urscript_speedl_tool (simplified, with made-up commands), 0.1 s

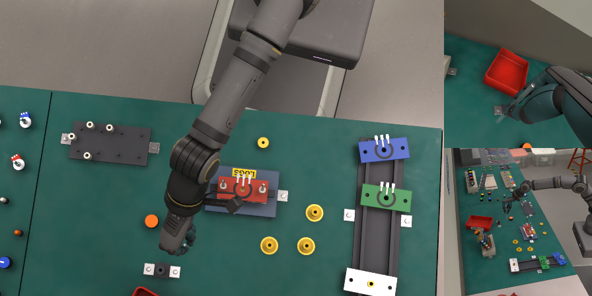R -75 1214 80, 19 97 -17, -64 -1 -77, 0, tips 13 32 105, 14 46 106, 5 37 56. Base. Camera 1344, -1 98 21, 100 1 0

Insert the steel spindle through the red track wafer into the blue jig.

speedl(in_tool([0.036, -0.184, -0.004, 0.06, 0.01, -0.29]), a=5)
rq_move(255)
set_thumb([0.000, 0.000, 0.000])
set_index([0.000, 0.000, 0.000])
set_middle([0.000, 0.000, 0.000])
set_base([0.000, 0.000, 0.00])
